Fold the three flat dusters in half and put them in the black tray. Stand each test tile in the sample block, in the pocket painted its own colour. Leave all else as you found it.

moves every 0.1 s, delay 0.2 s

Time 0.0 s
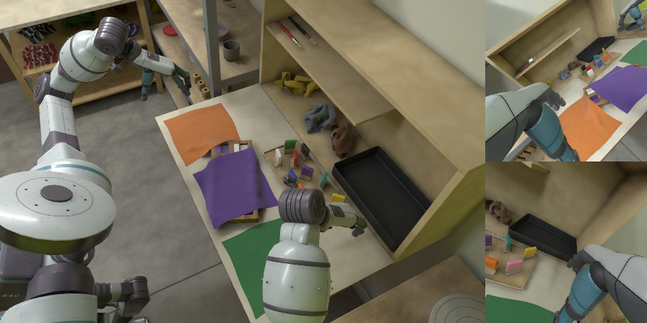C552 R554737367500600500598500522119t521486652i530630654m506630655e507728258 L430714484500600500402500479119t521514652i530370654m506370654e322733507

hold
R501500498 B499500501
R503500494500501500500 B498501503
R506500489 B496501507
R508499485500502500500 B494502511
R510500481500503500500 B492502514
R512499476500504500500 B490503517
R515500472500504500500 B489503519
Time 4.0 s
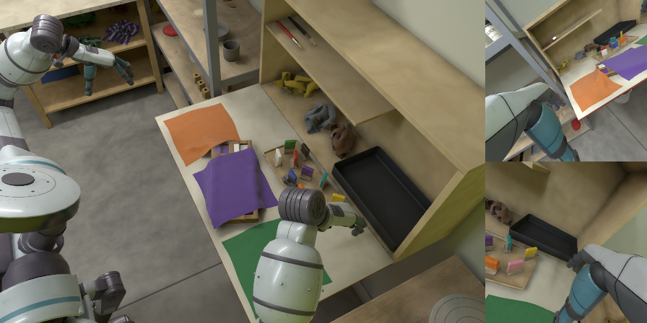C552 R554737368500600500598500522119t521486652i530630654m506630655e495729262 L381716496500600499409499458119t521514652i530370654m506370654e270734497

L507505501
L508505501499501501500e506501504
L508505500e507503505
L508505501e509503505
L508506501e508503504
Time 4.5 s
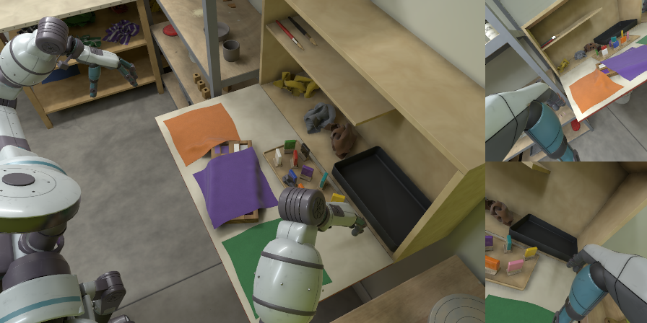C552 R554737368500600500598500522119t521486652i530630654m506630655e495729262 L384718497499600499409499459119t521514652i530370654m506370654e272735498

L509506501e508503504
L509506500500500501500e506500504
L510507499e508502505
L510507500e510503505
L511506500e510503505
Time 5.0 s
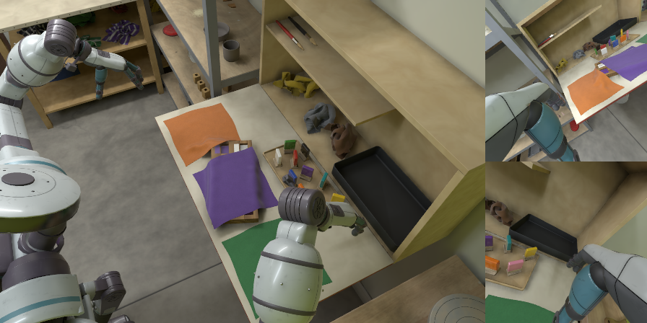C552 R554737368500600500598500522119t521486652i530630654m506630655e495729262 L388721497498600498409498459119t521514652i530370654m506370654e276736500

L511506500501501501500e509500505
L511507499e507499504
L511506500501500501500e507498504
L510507500e508500504
L511506500501500501500e509499505
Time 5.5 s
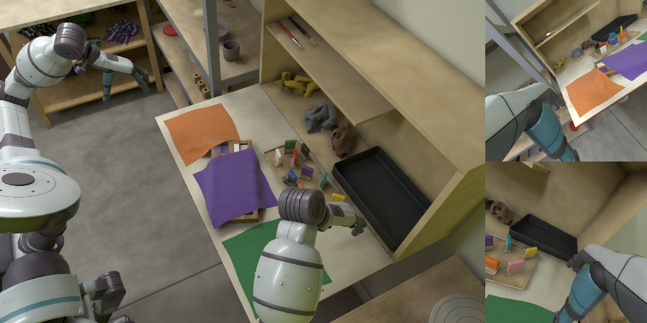C552 R554737368500600500598500522119t521486652i530630654m506630655e495729262 L393724497497600499409497460119t521514652i530370654m506370654e280737503

L511505500501500501500e510498505
L511505500501500501500e509500505
L510505500501500501500e509501505
L510505501502500500500e509501504
L510503501e506498503
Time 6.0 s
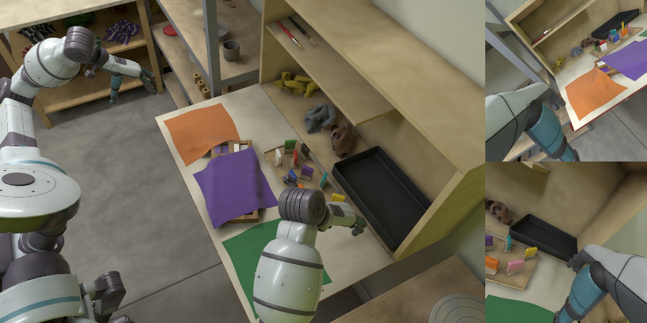C552 R554737368500600500598500522119t521486652i530630654m506630655e495729262 L398727497495600500409495459119t521514652i530370654m506370654e285736505

L510502501502500499500e507499503
L509502502e507500503
L509501503502499499500e507501503
L509499503502499499500e506499503
L508500502502500498500e507501502
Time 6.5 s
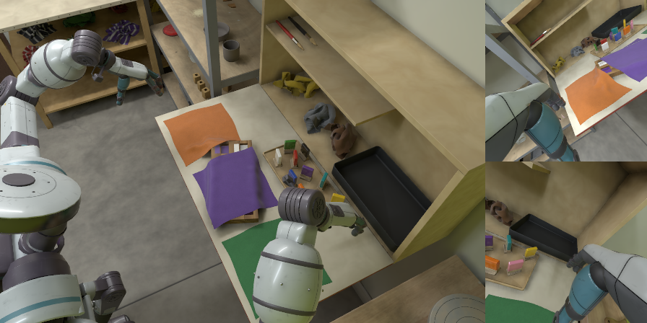C552 R554737368500600500598500522119t521486652i530630654m506630655e495729262 L403729498495600503409496459119t521514652i530370654m506370654e289736507

L508499503502500498500e506501502
L509498503502500498500e508502503
L509497503502499498500e507500503
L509498503502500498500e507499502
L509498503503500498500e506499502
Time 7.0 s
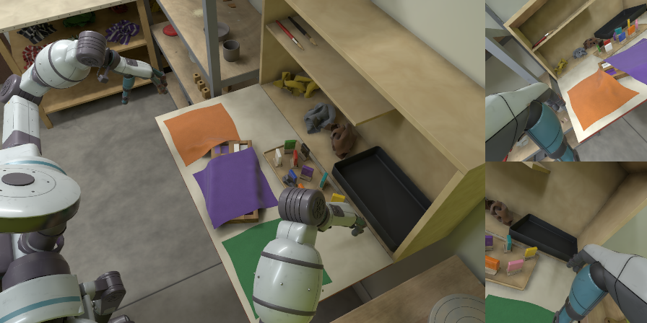C552 R554737368500600500598500522119t521486652i530630654m506630655e495729262 L408729499497600506409500458119t521514652i530370654m506370654e292736508

L509497503503500498500e507502503
L509498502502499498500e508502503
L509498501501499498500e508502503
L509499500501500498500e506500502
L509499499e507502503
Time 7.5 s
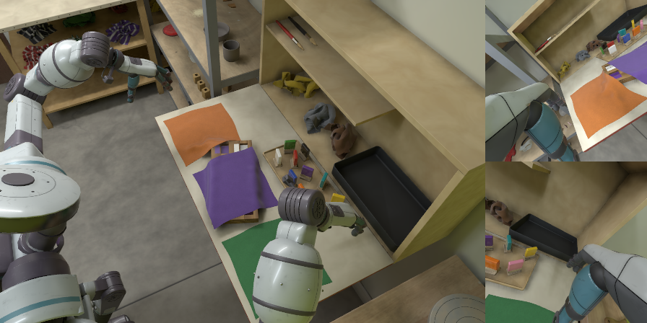C552 R554737368500600500598500522119t521486652i530630654m506630655e495729262 L413727501500600510409504458119t521514652i530370654m506370654e295735510

L509498498500500498500e508500502
L509500495e509503503
L510501494498500498500e510504503
L510502492e511506504
L510501491497500499500e512502503
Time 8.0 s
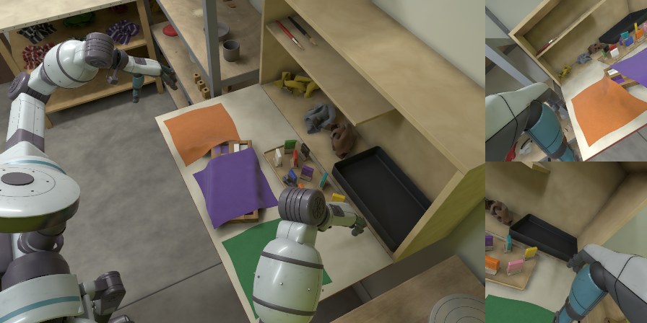C552 R554737368500600500598500522119t521486652i530630654m506630655e495729262 L417727500503599510410507457119t521514652i530370654m506370654e299735511

L510500490497500499500e511501503
L510501489496501499500
L511502488497501499500
L511500488497501499500e512502504
L511500488497501499500e512498503
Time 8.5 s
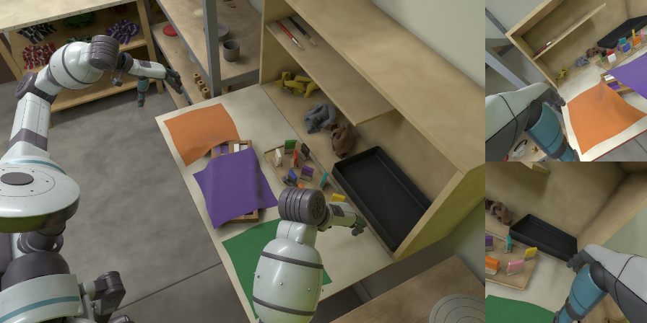C552 R554737368500600500598500522119t521486652i530630654m506630655e495729262 L422727495504600505410506458119t521514652i530370654m506370654e304736513

L510499488497501499500e509498503
L510498488497501499500e509497503
L510499488e511496503
L510499488498501500500e511495503
L510498487498501500500e511495503
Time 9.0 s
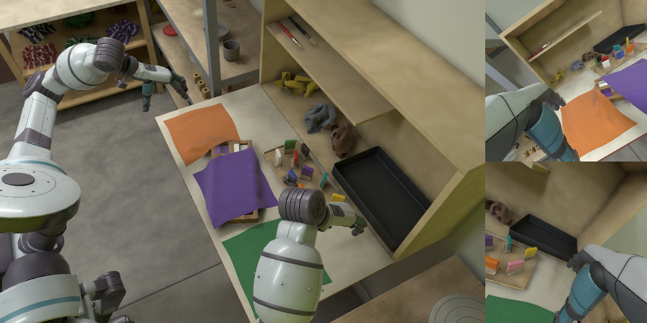C552 R554737368500600500598500522119t521486652i530630654m506630655e495729262 L427727489506600501409506459119t521514652i530370654m506370654e310736514

L509499487e510496503
L509497488499501499500e510493502
L509498489499501500500e510492502
L508497489e510491502
L508497488499500500500e511492502
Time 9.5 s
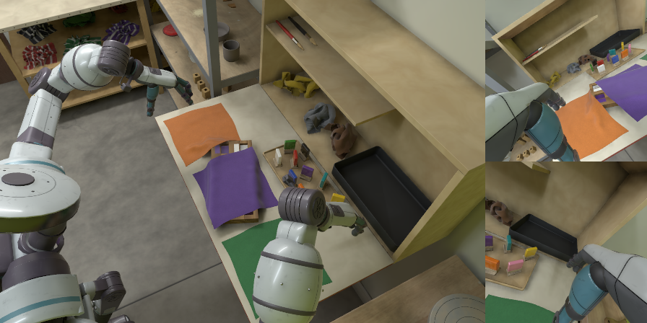C552 R554737368500600500598500522119t521486652i530630654m506630655e495729262 L432727483506600498409504460119t521514652i530370654m506370654e316734516

L507498488499500500500e509492502
L507497489499501500500e509490501
L507497490e508490501
L506497490e508492501
L506498490499500501500e509490501
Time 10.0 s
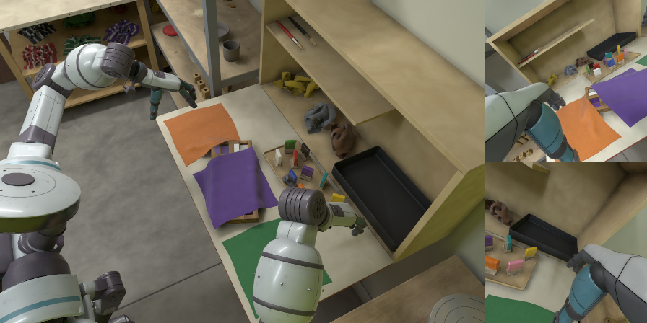C552 R554737368500600500598500522119t521486652i530630654m506630655e495729262 L436725477505600497408503460119t521514652i530370654m506370654e321730517

L505497491e507489501
L505496491500500501500e508489501
L504497492e505491501
L504497492e506490500
L504497493e504490500
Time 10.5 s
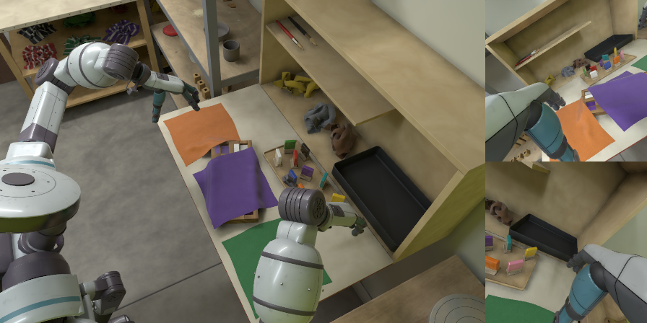C552 R554737368500600500598500522119t521486652i530630654m506630655e495729262 L439724472504600496408502461119t521514652i530370654m506370654e326725517

L504498493501500501500e505490501
L503497494e505489500
L503498494e504491500
L502497494500499500500e503491500
L502498495e503491500
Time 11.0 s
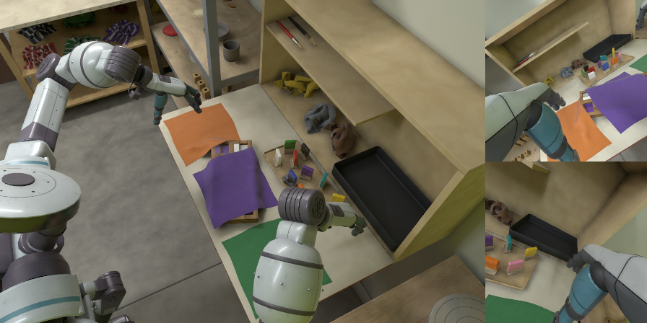C552 R554737368500600500598500522119t521486652i530630654m506630655e495729262 L440723468502600497408501461119t521514652i530370654m506370654e329720518

L502497495501499501500e504490500
Re499498498 L502498496e503491499
L502498496e502491499
L501499497e500493499
L501498497501499500500e502492499
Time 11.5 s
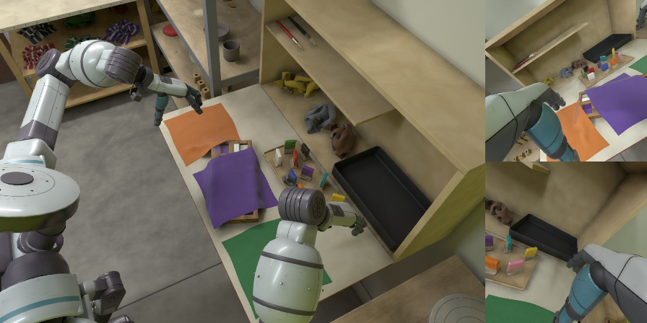C552 R554737368500600500598500522119t521486652i530630654m506630655e495728262 L442721466502600498409501459119t521514652i530370654m506370654e330715517

L500499497501499501500e502494500
L500498497e501492499
L501498498
L501498498
L501499499501499500500e503495499
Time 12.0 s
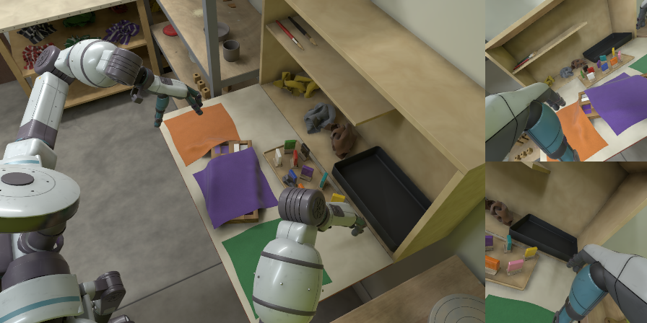C552 R554737368500600500598500522119t521486652i530630654m506630655e495729262 L442721464501600499409500459119t521514652i530370654m506370654e331711517

L501499499e500493499
hold
L500499498
hold
hold
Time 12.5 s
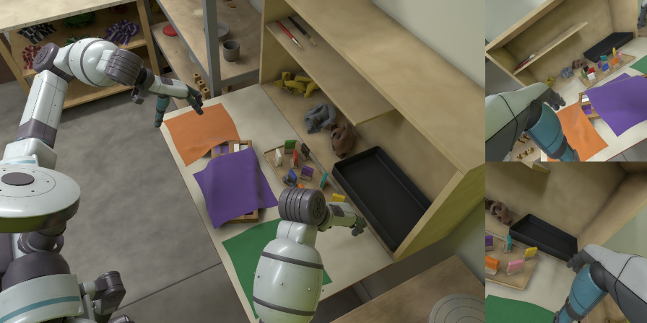C552 R554737368500600500598500522119t521486652i530630654m506630655e495729262 L442720464501600500409500458119t521514652i530370654m506370654e331709517

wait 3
R497501497500499500500 L506502492
R494501494500498500500t500505501i500497501m500498500 L513504484500500501500t500495501i500503501m500502500e519492500
R492502490500498500500t500501500i500499500m500499500 L519506477t500499500i500501500m500501500
R492503489500498500500t500503501i500496501m500495500 L522506474t500497501i500504501m500505500
R490502488500498500500t500503500i500496500m500495500 L524508472t500497500i500504500m500505500
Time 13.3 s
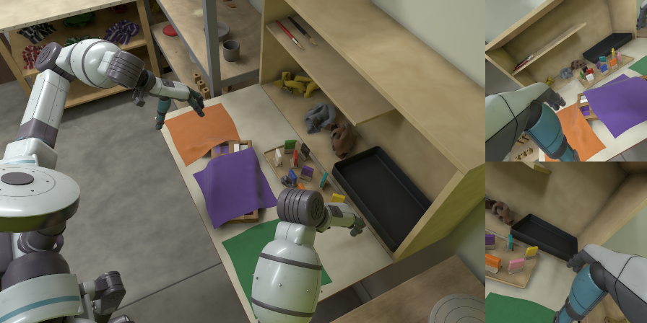C552 R553737367500600500597500523119t521487652i530629654m506630654e495729260 L444721461500600500409500458119t521513652i530371654m506370654e335707517

R488502488500498500500t500506501i500494500m500495500 L525508470t500494501i500506500m500505500
R487502486500498500500m500495500 L527508468i500503500m500501500e544491493
R486502486500497501500t500507501i500496501m500497500 L529509465t500492501i500505501m500503500e545489491
R486502484t500501500i500498500m500499500 L531509463t500499500i500502500m500502500
R486503484500498501500t500503500i500496500m500497500 L532510461500501499500t500497500i500505500m500505500
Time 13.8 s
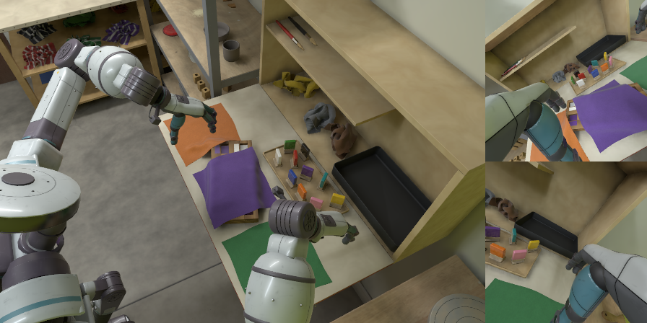C552 R547738361500600500596500527108t522494653i530621654m506623654e491730253 L456724447499600500409499458108t522506653i530378654m506376654e355703515

R486503484500498500500t500503500m500495500 L532510461t500498499m500505500
R485502485500497500500t500503500i500496500m500495500 L532511461t500497500i500504500m500505500e550492480
R485502485t500503500i500497500m500495500 L532511461500500500500t500496500i500503500m500505500
R485502484500498500500t500503499i500496500m500495500 L532511461t500495500i500504500m500502500
R486504484500498500500i500496500m500495500 L532512462t500486501i500509501m500504500
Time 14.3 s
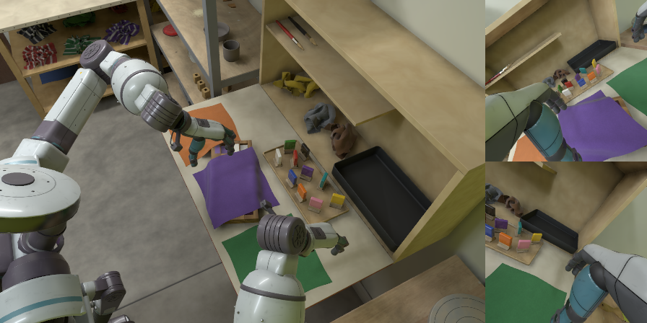C552 R540740353500600500595500531097t522499654i530616655m506618654e487731243 L472729428500600500409500458097t522501653i530384655m506382654e380700507

R486504486500497501500t500503500i500496500m500495500 L532512463500501499500t500499500i500502500e543496474
R487504487t500504500m500499500 L530512464t500499500i500502500m500505500
R489503487501498500500t500511501i500494501m500497500 L528512466t500500499i500501499m500505500
R489504489501498500500t500501500i500499500m500499500 L526513468t500498499i500503499m500505500
R490505490500497500500t500502500i500496500m500495500 L525513470t500497500i500504500m500505500e531502476
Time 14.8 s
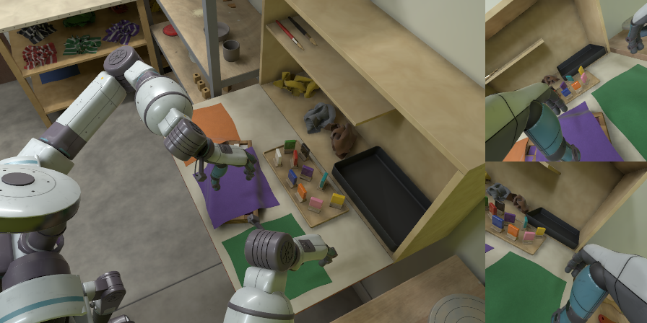C552 R533741346500600500594500534087t522504653i530611655m506611654e481731234 L488735409499600500409499459085t522494654i530390655m506387654e402697495

R492505492t500502500i500497500m500495500 L523513474i500502500m500501500e526501478
R494505493500498500500i500496500m500495500 L520513477t500491500i500506500m500503500
R496506495500498501500t500504500i500496500m500495500 L516514481500501500500t500499500i500501500m500501500
R497505497500498500500t500503500i500496500m500496500 L514513484t500497500i500504500m500505500
R498509498t500503500 L512516488t500499500m500501500
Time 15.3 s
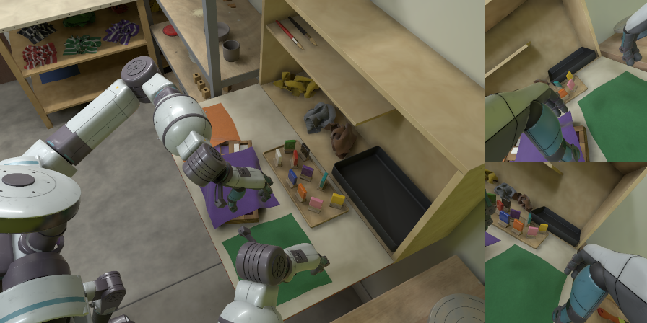C552 R528744341500600500593500538075t522510654i530605655m506606654e476732228 L499742394499600500409499459075t522490653i530395654m506393654e417699483

R499512500500499500500t500504500i500497500m500498500 L510518489t500491500i500507500m500503500
R501517500t500513499i500492499m500495499 L509520491t500498500i500501500m500502500e509507492
R501521500t500501500i500499500m500498500 L508521492t500498500i500502500
R500523500t500501500i500499500m500499500 L507521493t499502500i500499500m500503500
R499523500t499497500i500502500 L506521494t499500500m500502500
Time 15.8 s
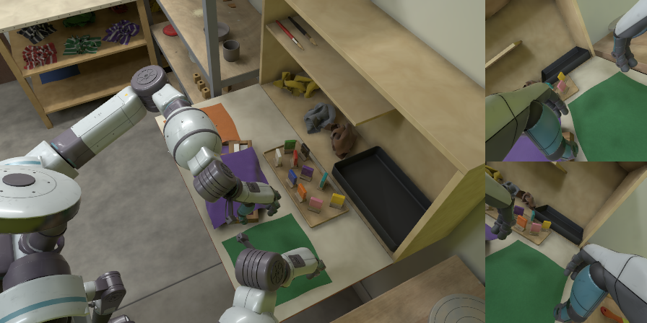C552 R527749341500600500592500540063t522516653i529599655m506601654e474733225 L505750388499600500408499460063t522482653i530401654m506397654e424703478

R500520500 L505518494i500501500m499500500
R500517500 L504515495t500495500i500504500m500501500
R500510500 L502509497t500499500i500501500m500502500
L501504499i500499500m500502500
Lt500502500
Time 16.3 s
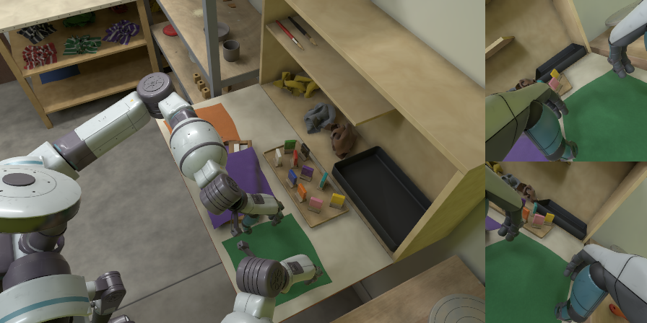C552 R528759340500600500592500540061t521517653i530599654m506599654e472736223 L508759385499600500408499460062t521483653i530402654m506399655e428708475

hold
hold
R500503500 L500502500
R500505500 L500505500
R500508500 L500508500
R500509500 L500509500e500501500
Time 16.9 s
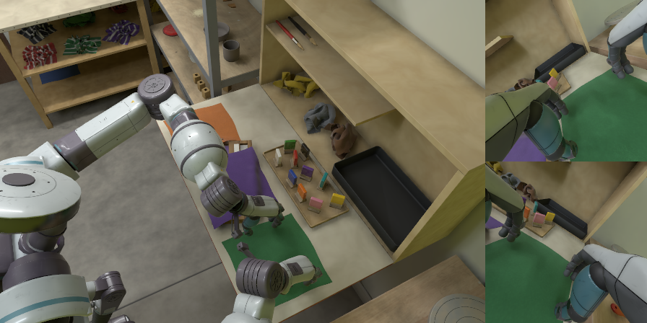C552 R527760341500600500592500540061t521517653i530599654m506599654e472736223 L509761384499600500408499460062t521483653i530401654m506401655e428709475

R500510500 L500509500
R500509500 L500509500
R500509500 L499509499
R500507500 L500507500
R500504500 L500504500
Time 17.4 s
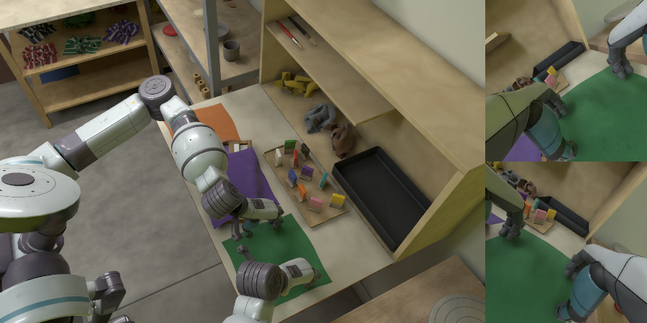C552 R527764341500600500592500540061t521517653i530599654m506599654e471737222 L508765384499600500408499460062t521483653i530401654m506401655e428710475

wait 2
R501501500 L500503500
R501502500
L500504500
R500503500 L500505500
hold
Rt501499500 Lt500501499i501500500
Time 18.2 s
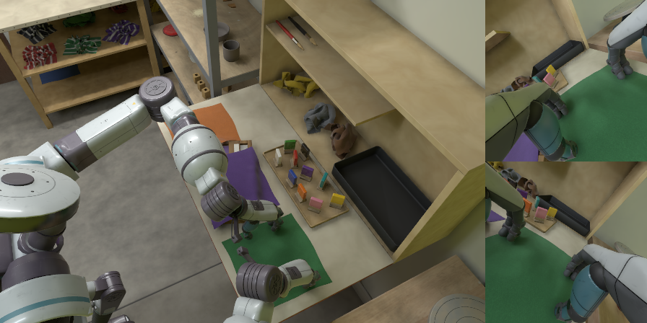C552 R527766341500600500592500540061t521517653i530599654m506600654e471738222 L508766384500600500408500460062t521483653i530401654m506401654e428712475

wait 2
Rt500502500i500498500m500497500
Rt501506500i500496500m500498500 Lt501492500i500505500m500502500
Rt501513499i500492500m500496500 Lt501485499i500509499m500504499
Rt501518498i500490499m500495499 Lt501479498i500513499m500507499
Rt502524496i500486498m500491499 Lt502474496i500517498m500510499
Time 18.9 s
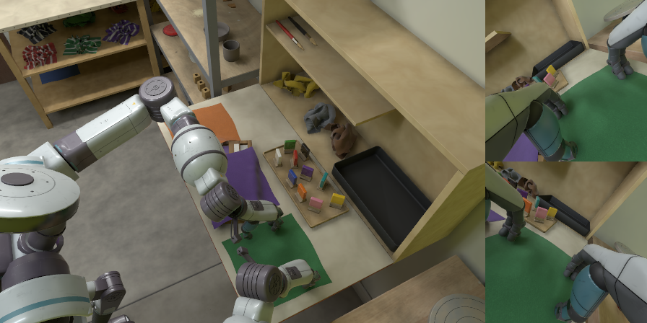C552 R527766341500600500592500540060t521518653i529597654m506599654e471738222 L508766384500600500408500460062t521483652i530401654m506401654e428712475

Rt501515497i500490498m500492499 Lt501483497i500513498m500508499
Rt500506499i500495499m500493500 Lt500494499i500509499m500506500
Rt499497501 Lt499503501m500504500
Rt499495502i500502501 Lt499506502i500502501
Rt499494502i500503502m500499501 Lt499507502i500500501m500501501
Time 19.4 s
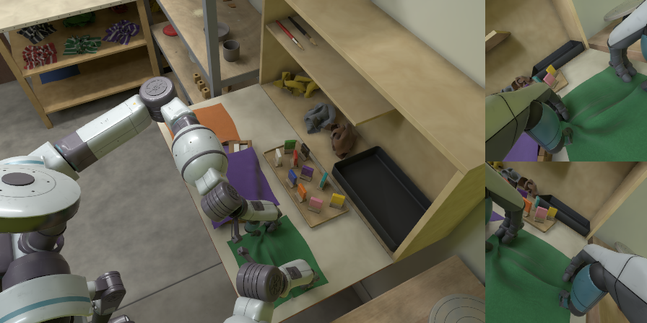C552 R528767341500600500592500540025t523541650i529582653m506590653e471738222 L509767384500600500408500460022t523456649i530416653m506412653e428712475

Rt499491502i500505502m500500501 Lt499510502i500497501m500498501
Rt500490502i500506501m500501501 Lt499512502i500494501m500496501
Rt500491501i500507500 Lt500511502i500494501m500496501
Rt500492501i501506500 Lt500511502i500494501m500496501
Rt500492501i500502500m499501500 Lt500510502i500494501
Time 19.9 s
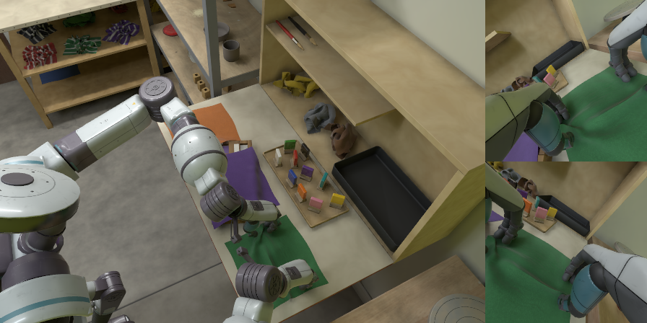C552 R527766341501600500592499540035t521532652i529585654m506589654e470738222 L508766384500600500408500460032t521466652i530415654m506413654e428712475

Rt500492501 Lt500510502
Rt500498500m500499500 Lt500504501i500499500m500501500
Ri500501500m500501500 Lt500502500i500502500m500502500
Rt501507499i500497500m500498500 Lt501497500m500501500
Rt501515498i500492499m500496499 Lt501494499i500504499m500501499
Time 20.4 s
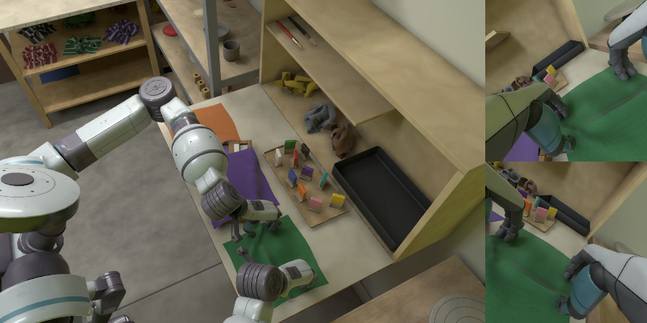C552 R527766341500600500592500540043t521527653i529590654m506589654e471738222 L508766384499600500408499460041t521472653i530410655m506410654e428712475

Rt502523495i500487497m500493498 Lt501491498i500506499m500502499
R501502500i500488497m500493498
Rt500508498i500495499m500495499 Lt501494499
Rt499497502i500501501m500498501 Li500501500
Rt499494502 Lt500494499i500504499m500502500
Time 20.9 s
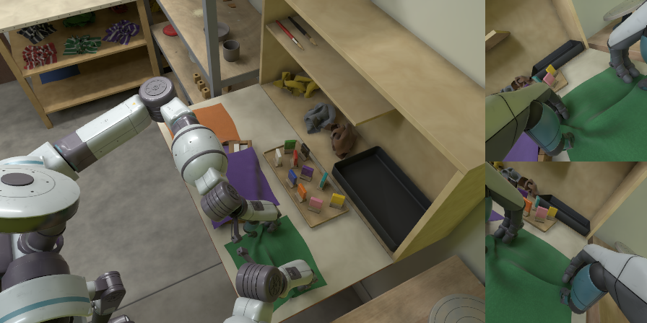C552 R527767341500600500592500540012t523548649i529578652m506583652e470738222 L508766384500600500408500460030t522465652i530415654m506413653e428712475

Rt499490503i500504502m500501502 L500504500t501489498i500507499m500504500
Rt499491503i500506502m500503501 Lt502482495i500513497m500507499
Rt499490502i500503501m500501501 Lt502482494i500513497m500507498
Ri500503501m500501501 Lt501489497m500506499
Rt500493501m500500501 Lt499500501i500501500m500503500
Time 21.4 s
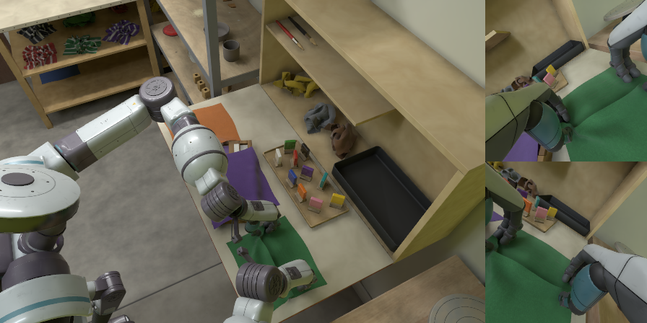C552 R527766341500600500592500540023t521539652i529582654m506583654e470738222 L509767384500600500408500460010t523451649i530423652m506417653e428712475

Lt499506503i500498501m500501501
Rt500496501i501501501 Lt499508504i500497502
Lt499508503i500496502m500500501
Lt499507503
Rt501497501 Lt499507502m500500501
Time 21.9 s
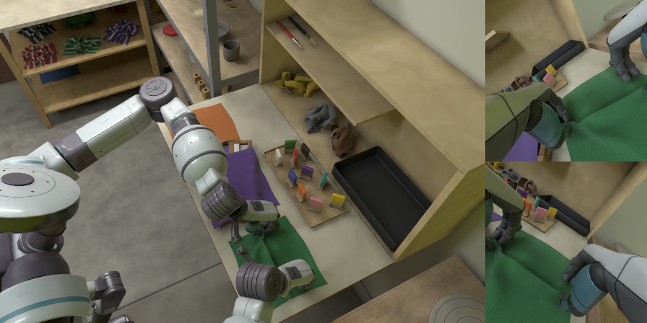C552 R527766341500600500592500540030t521533653i530583655m506583655e471738222 L508767384500600500408500460007t523451650i530425652m506421653e428712475

Ri500501500 Lt499507502i500497501
hold
Rt500501500i500498500m500499500 Li500498501
Rt500503499i500497499 Lt499507502i500498501
Rt501510498i500493498m500497499 Lt499509502i500497501m500499501
Rt502516496i499490497m500495498 Lt499510502i500496501
Rt502517496i499490498m500494498 Lt500507502i500499501m500500501
Rt502520493i499487496m500492497 Lm500501501
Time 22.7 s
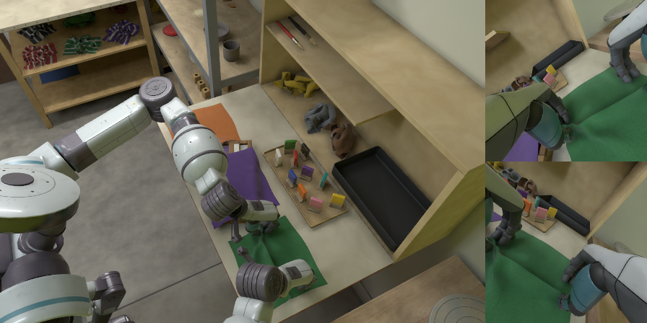C552 R527766341500600500592500540026t521535653i530580654m506583655e471738222 L508766384500600500408500460013t522455651i530423654m506421654e428712475

Ri500490497m500493498 Lt500502501
Rt500508497i500494498 Lt500498500i500502499m500502499
Rt500505499i500495499m500497500 Lt500495499i500504499m500502499
Lt501490498i500507498m500504499
Rt501508498i500492498m500497500 Lt502485495i500509497m500505498
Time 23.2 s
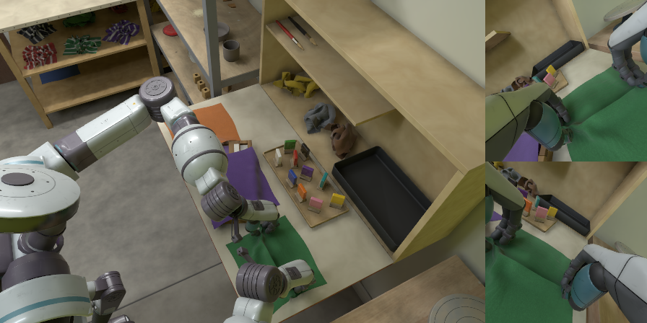C552 R527767341500600500592500540000t523555647i529569651m506573651e470738222 L509766384500600500408500460015t522457652i530423654m506421655e428712475

Rt502510497i500490497m500496500 L501504501t503478492i500513495m500508497
Rt502511496i500489496m500496499 Lt502482493i500511496
Rt502512495i500488495m501496499 Lm500506498
Rt502513495i500487495m501497499 Lt502483493i499511496
Lt502482493i499512496m500506499
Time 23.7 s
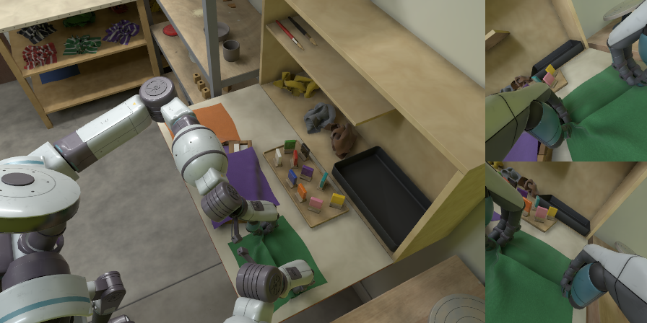C552 R527767341500600500592500540000t522556648i530568653m506568651e470738222 L508767384499600500408499460000t522449650i530430652m506427652e428712475

Ri499487495m500498500
Rt502513495i498486495m500498500 Li500513495m501506498
Lt502481492i500514495m501506497
Rt502514494i499485494m500497499
Rt503515494 Lm500506498
hold
